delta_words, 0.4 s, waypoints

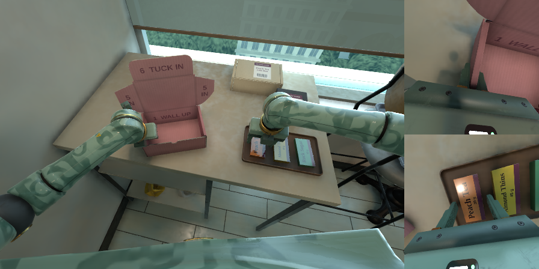R 209 548 350, 4 99 17, 98 0 -21, 67. L -208 553 376, -7 89 46, 98 -1 17, 9. Base. Camera 582, 0 82 57, 100 0 0

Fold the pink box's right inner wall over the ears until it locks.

R down 16 away 1 tipaway 0 L right 0 tipaway 0 close 4 B500500500
